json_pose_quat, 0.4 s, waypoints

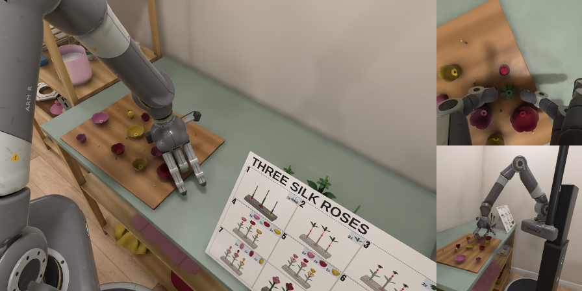R 437 322 25, 17 -3 -99, -1 -100 3, 40, tips 0 -33 158, 30 125 157, 0 31 160, -30 125 157. Camera 268 -271 764, 31 60 -74, 91 -42 3
{"arm": {"position": [0.437, 0.322, 0.025], "rotation": [0.014, 0.996, -0.003, 0.084], "gripper": 0.040, "thumb": [0.000, -0.033, 0.158], "index": [0.030, 0.125, 0.157], "middle": [0.000, 0.031, 0.160], "ring": [-0.030, 0.125, 0.157]}}

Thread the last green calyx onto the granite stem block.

{"arm": {"position": [0.438, 0.321, 0.011], "rotation": [0.013, 0.996, -0.003, 0.085], "index": [0.030, 0.124, 0.157], "middle": [0.000, 0.031, 0.161]}}
